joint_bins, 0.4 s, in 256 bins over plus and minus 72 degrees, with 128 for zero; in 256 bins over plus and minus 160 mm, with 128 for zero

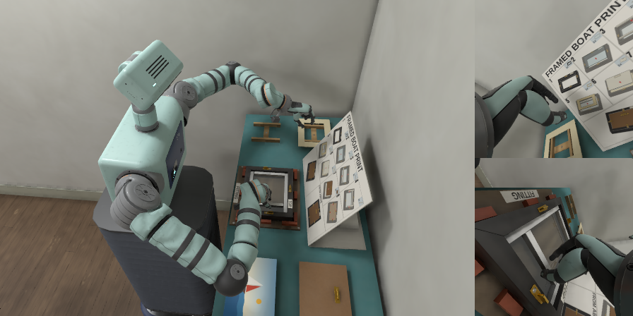R joints 59 34 -71 114 58 -63 13, 387 48 30, 37 1 -93, -2 100 0, 12, tips 13 22 105, 13 57 106, 5 36 62. L joints 49 72 -35 129 64 -100 103, 511 277 222, 34 6 -94, -92 -19 -34, 12, tips 13 -22 104, 12 -57 106, 5 -36 62. Torso joints 282. Base. Camera 404 -717 1017, -12 70 -70, 99 12 -4

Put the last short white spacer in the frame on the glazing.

129 118 127 126 122 119 139 40 128 128 128 128 128 128 128 128 128 128 128 128 128 128 128 128 39 128 128 128 128 128 128 128 128 128 128 128 128 128
